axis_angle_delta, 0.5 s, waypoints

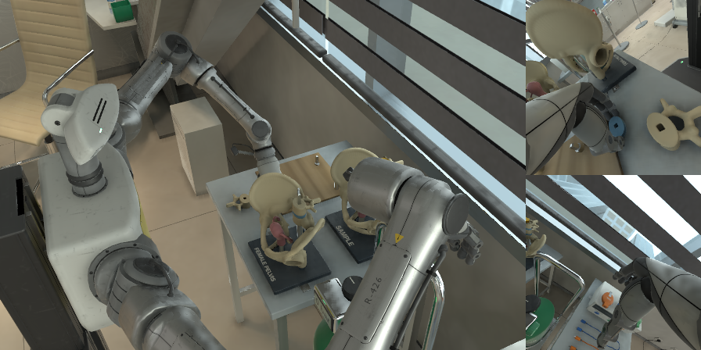R 530 -417 464, 0 0 -100, 100 0 0, 104, tips 9 -10 133, 25 112 135, 7 113 135, -11 113 131. L 520 278 8, 0 -2 -100, 3 100 -2, 39, tips 14 -21 134, 25 -75 135, 6 -77 135, -11 -44 65. Base. Camera 120 -849 1117, 25 73 -64, 93 -37 -7

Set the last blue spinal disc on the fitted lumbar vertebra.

right position: 0.0 0.0 0.0
left position: 0.0 -0.1 2.3; rotation: -0.53 0.37 -0.76 0.3; gripper: 2.4; thumb: 0.0 -1.5 -0.3; index: -0.1 0.6 -0.1; middle: 0.0 0.8 -0.2; ring: 0.0 -0.2 -0.4
base: 0.0 0.0 0.0
